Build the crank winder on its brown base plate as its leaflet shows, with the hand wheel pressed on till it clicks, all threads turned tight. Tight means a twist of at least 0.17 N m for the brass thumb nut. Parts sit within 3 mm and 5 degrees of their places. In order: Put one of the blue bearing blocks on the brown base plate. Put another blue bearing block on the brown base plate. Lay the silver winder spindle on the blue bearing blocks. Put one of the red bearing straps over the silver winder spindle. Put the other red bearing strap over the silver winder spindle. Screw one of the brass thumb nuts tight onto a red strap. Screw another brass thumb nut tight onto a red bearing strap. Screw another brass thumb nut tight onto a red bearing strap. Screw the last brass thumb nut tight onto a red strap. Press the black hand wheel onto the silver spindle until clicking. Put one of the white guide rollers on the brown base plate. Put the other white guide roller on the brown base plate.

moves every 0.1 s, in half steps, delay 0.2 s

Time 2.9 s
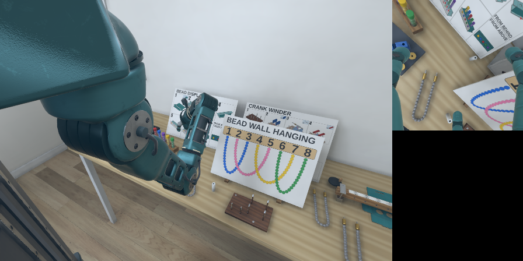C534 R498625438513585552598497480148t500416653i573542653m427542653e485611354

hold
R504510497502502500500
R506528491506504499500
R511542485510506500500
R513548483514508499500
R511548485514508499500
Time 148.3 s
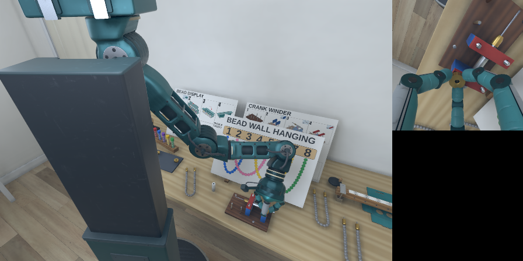C534 R560663360499600499550501586020t500482652i515508652m484510653e503597379

hold
hold
R499498497503490499500t500508497i491495496m511494495
R501498498503474499500t500503499i496498498m505497498
R501500498501438498500t500499500i500500499m499500500
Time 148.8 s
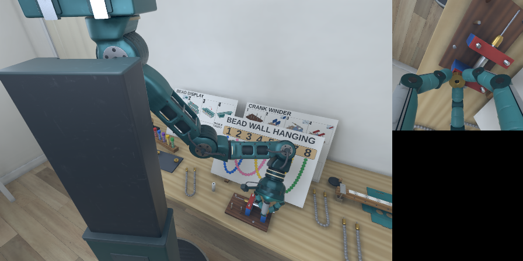C534 R560663360499600499551501586020t500482652i515508652m483510653e504597379

R500500500501404498500i501500500
R500500500500388500500t500499500i501501500m498501500
R498500499500384500500t500498500i501501500m498501500
R498500499501384498500t500497500i503502500m497502500
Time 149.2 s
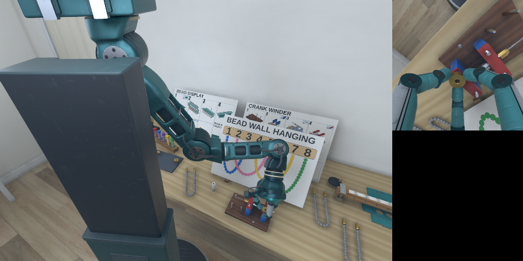C534 R560663360500600500513500599023t500480653i516509652m483510653e497601380

R500500500499386497500t500501500i498499501m503498500
R500500500499388497500t500501500i496498501m505497500
R500500500501394498500t500501500i496498500
R499500497501438498500i497498499m506497499
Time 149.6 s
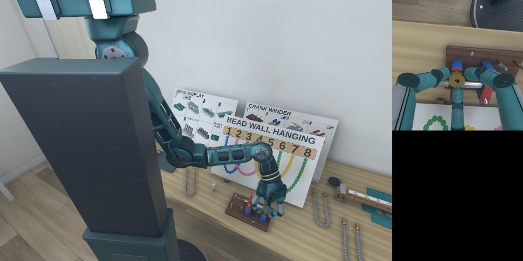C534 R560663360499600500435499576027t500478653i518510652m481511653e483607379

R499500497499490497500t500504498i495497497m504498497
R500500500500546500500t500508497i491495495m509495495
R500500500502588501500t500510496i487493493m512493493
R500500500500608500500t500509497i489494495m511494495
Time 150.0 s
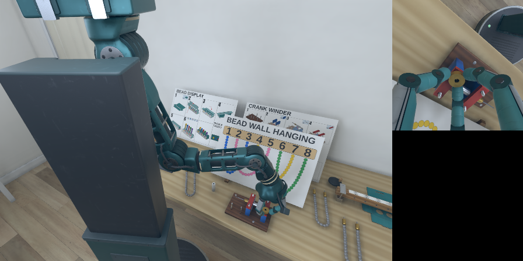C534 R560663360500600500408500538022t500479653i516509653m484509654e478609377

R500500500499614502500t500509496i488493494m511493494
R501498498499616502500i489494494
R501498498500616500500
R501500498500616500500
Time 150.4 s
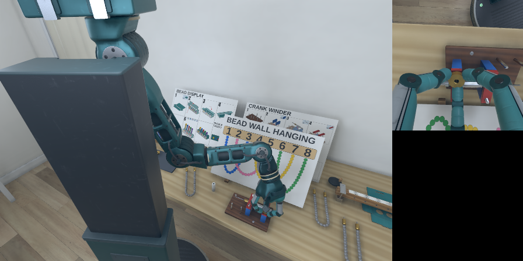C534 R560663360500600500456499590020t500480652i515508652m484509653e486606379

R501498498499612502500t500507497i490495495m510494495
R499498497499572502500t500503499i496498498m504498498
R499498497499516502500t500499500i499500500m499500500
R498500499502456501500i501500500m499501500
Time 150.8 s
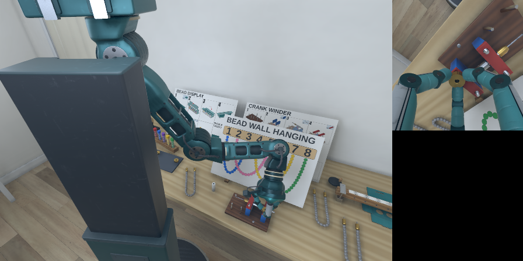C534 R560663360500600500536500593020t500481652i515509652m484509652e501599379

R498500499503412499500t500498500m498501500
R496500500503388499500t500497500i501500499m498501500
R497500501500384500500t500497500i502501499m497502500
R500500500498384499500t500499500
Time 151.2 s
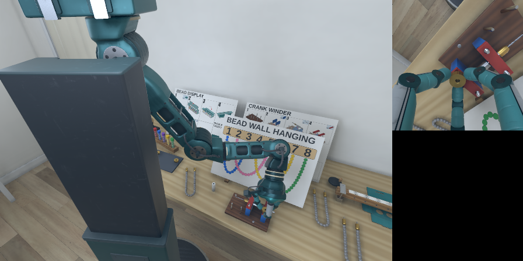C534 R560663360499600500517500598024t500479652i517510653m483510653e498601380

R502500501499384497500t500501500i499499500m502499499
R500500500501384498500t500504500i496498500m505497499
R500500500501388498500t500504500m505497500
R501498498502428497500t500504500i496498500m504498500
